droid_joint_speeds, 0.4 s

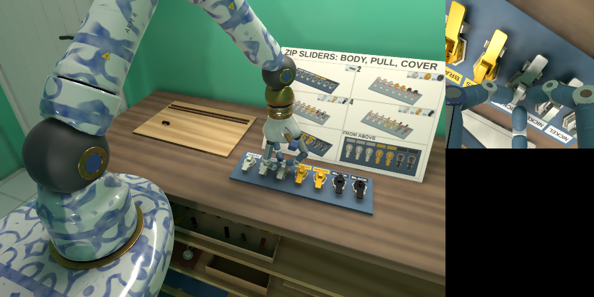R joints 5 38 -32 110 24 34 -141, 446 -251 29, 3 -12 -99, -1 99 -13, 17, tips 0 -17 133, 14 8 133, -15 8 133. Torso joints 515. Base. Camera -166 -344 496, 76 33 -57, 39 -92 -2

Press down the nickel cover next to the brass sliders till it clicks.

[-0.02, -0.04, -0.04, -0.03, -0.04, 0.09, 0.04, 0.90, 0.000, 0.007, 0.000, -0.006, -0.004, 0.000, 0.004, -0.002, 0.000, 0.000, 0.000, 0.000, 0.000]
